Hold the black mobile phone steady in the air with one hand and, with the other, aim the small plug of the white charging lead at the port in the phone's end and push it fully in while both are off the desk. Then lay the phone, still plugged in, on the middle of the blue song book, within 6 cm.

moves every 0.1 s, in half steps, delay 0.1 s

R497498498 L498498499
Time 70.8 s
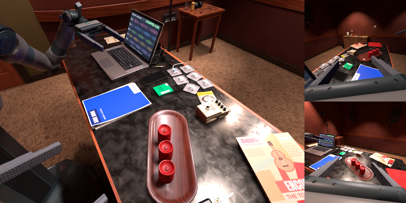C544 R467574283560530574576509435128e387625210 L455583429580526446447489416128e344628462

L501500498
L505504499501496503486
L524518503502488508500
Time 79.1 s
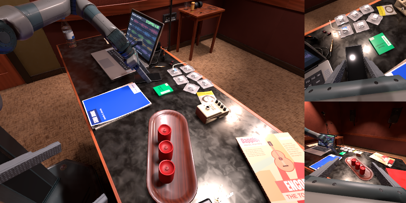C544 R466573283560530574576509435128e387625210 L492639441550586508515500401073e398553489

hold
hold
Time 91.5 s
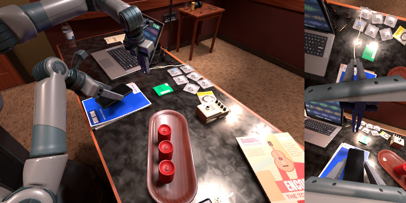C544 R459615383547574548571500430073e429606275 L488615420515597519580499440010e426546474

R490482532503498499500e519458519 L435484437499520502500
R493488515 L449490448
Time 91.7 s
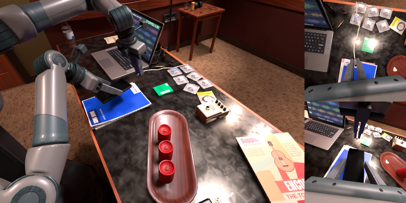C544 R458613388547574548571500430073e431600279 L482613414517597518574500433010e426545474

L461496460499504502500
R497498498500500500500 L469498470
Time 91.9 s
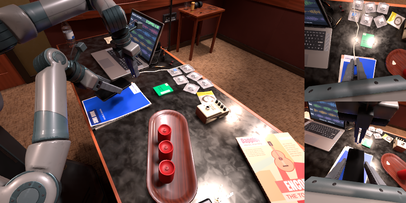C544 R457612389547574549572500431073e432598279 L478613410517597517572499431010e427545474

R497498498 L481498481
L489498491
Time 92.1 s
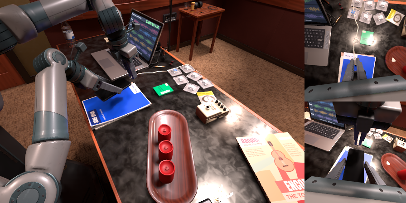C544 R457612389547574549572500431073e432598279 L476613408517597517572500431010e428545473

hold
L497498498
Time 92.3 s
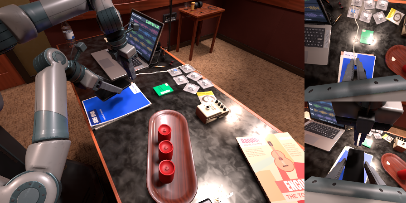C544 R457612389547574549572500430073e432598280 L475613407517597517572500431010e428545473

hold
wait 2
L489500495
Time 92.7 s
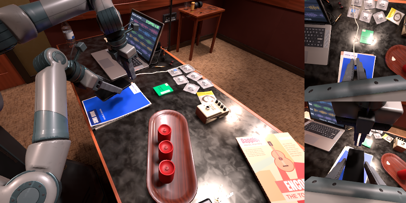C544 R457612389547574549572500430073e432598280 L475613407516597517572500431010e428545473

L484502492501500498500
L480502490
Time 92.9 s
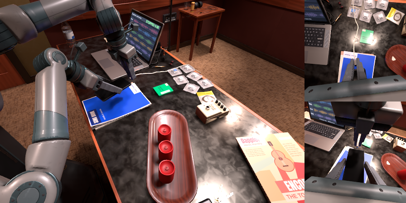C544 R457612389547574549572500430073e432598280 L474613407517597517572500431010e428545473

L485500491
L486498492
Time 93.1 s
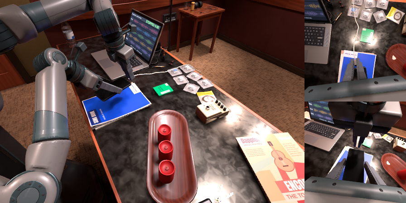C544 R457612389547574549572500430073e432598280 L473613406517597517572499431010e428545472

L491498492
L495498492
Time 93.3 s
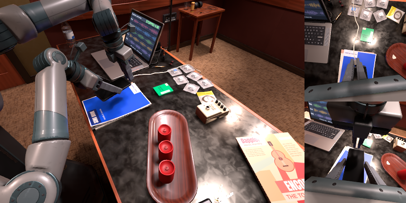C544 R457612389547574549572500430073e432598280 L472613406517597517572499431010e429545472

L498498492
L499496490
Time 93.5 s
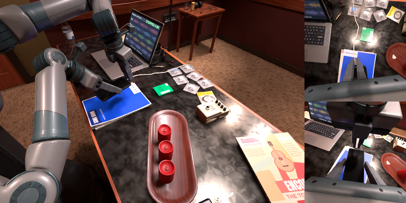C544 R457612389547574548572500430073e432598280 L472614405517597518572500431010e429545472

L502496489
L502496489
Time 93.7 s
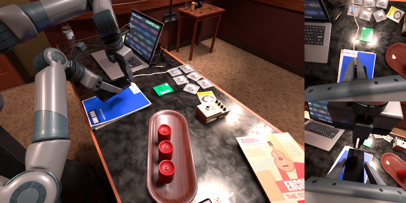C544 R457612389547574548572500430073e432598280 L472614405517597518572500431010e429545472

L503496488
L503496488
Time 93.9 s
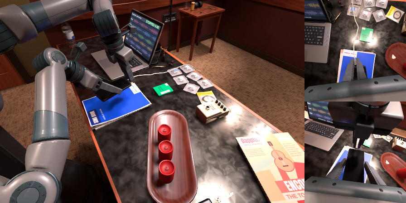C544 R457612388548574547571500430073e432598280 L473614405517597518572500431010e430545471

L501496487
L497496489
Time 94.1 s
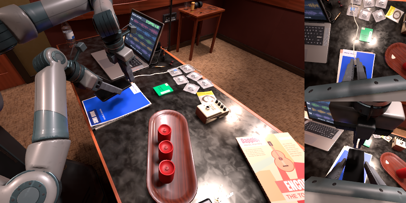C544 R458612388548574547571499429073e432598280 L473614404517597518572500431010e431544471

L492496490
L485496491
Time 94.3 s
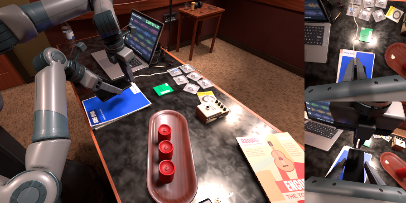C544 R458612388548574547570499429073e432598280 L473614404517597518572500431010e431544470

L478496489
L476496485
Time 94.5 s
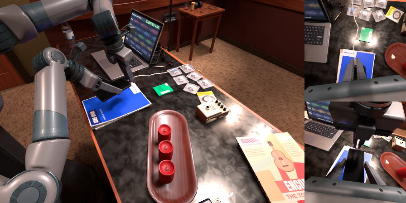C544 R457612388548574547571499429073e432598280 L472614404518597519572500431010e431544470

L477496484
L480496483
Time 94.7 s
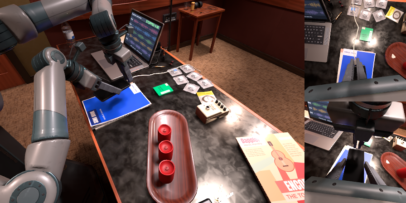C544 R456612388547575547571500430073e433597280 L471614404519596519572500431010e431544470

hold
hold
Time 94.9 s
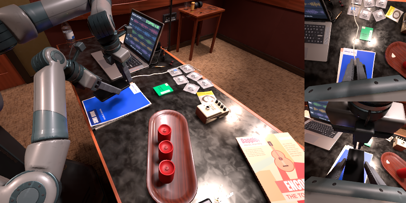C544 R456612388546575548572500430073e433597280 L471614403519596519572500431010e431544470

hold
L487496487
L486496485
L483496482
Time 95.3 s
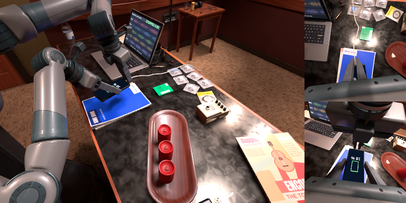C544 R456612388546575548572500430073e433597279 L470614403519596519572500431010e431544470

L482498480
L482498480
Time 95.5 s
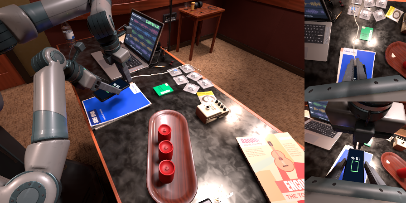C544 R456612388546575547572500430073e433597279 L470614403519596519572500431010e431544470

L482498480
L481496481
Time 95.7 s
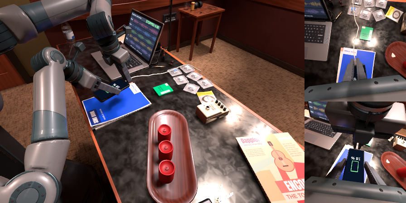C544 R456612387546575547572500430073e433597279 L470614402519596520573500431010e432544470

hold
hold
